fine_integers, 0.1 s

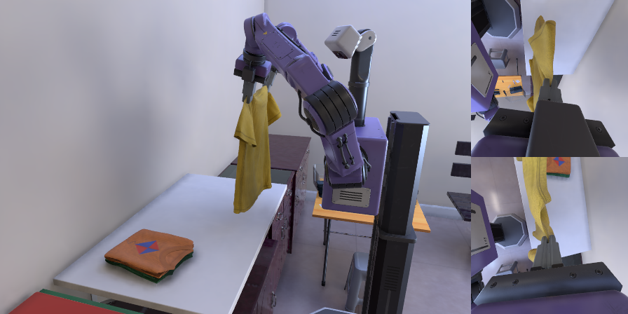R 370 -85 462, 24 34 -91, 97 0 26, 3. L 374 164 461, 23 -35 -91, 97 -1 25, 3. Base. Camera 99 1202 610, 28 -91 -30, -96 -29 0
36974,-8539,46163,-20828,-21716,-6568,252,37379,16438,46052,19741,18600,-989,272,0,0,0

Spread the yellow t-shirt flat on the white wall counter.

36866,-8535,46108,-20504,-21979,-6737,0,37160,16482,46046,19872,18299,-991,303,-16,0,0
